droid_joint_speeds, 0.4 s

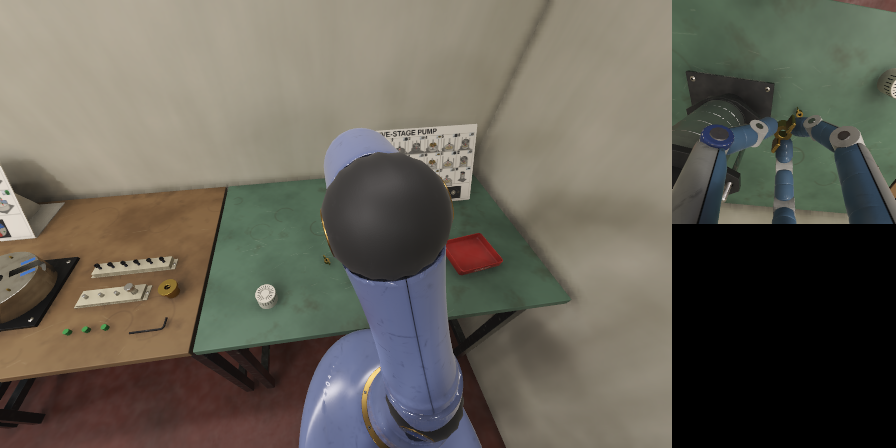R joints -60 17 -60 117 17 55 -76, 431 48 1067, 0 0 -100, 38 92 0, 13, tips 0 -16 146, 12 7 146, -11 7 145. Torso joints 595. Base. Head -9 49. Camera 17 139 1617, 65 -10 -75, -15 -99 0

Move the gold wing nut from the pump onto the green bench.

[0.25, 0.43, 0.43, 0.29, 0.58, -0.56, -0.05, 1.00, 0.000, 0.000, 0.000, 0.000, 0.000, 0.000, 0.000, 0.000, 0.000, 0.000, 0.000, 0.000, 0.000, 0.00, 0.00]
